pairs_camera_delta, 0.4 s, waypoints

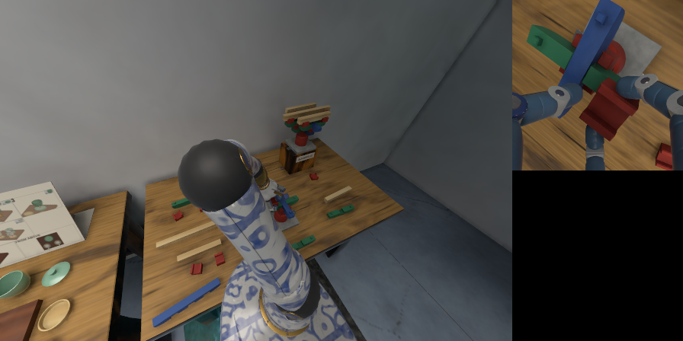R 81 130 744, 38 54 75, -84 54 4, 39, tips 0 -23 144, 26 12 146, -27 12 146. Base. Head -24 45. Camera 803, 0 -71 -70

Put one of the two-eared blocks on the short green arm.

position x=-2 y=+9 z=+7 rotation rx=-0.3 ry=-0.9 rz=+0.9 grip=-15 thumb thumb_x=+0 thumb_y=+0 thumb_z=+0 index index_x=-9 index_y=-2 index_z=-2 middle middle_x=+9 middle_y=-2 middle_z=-2
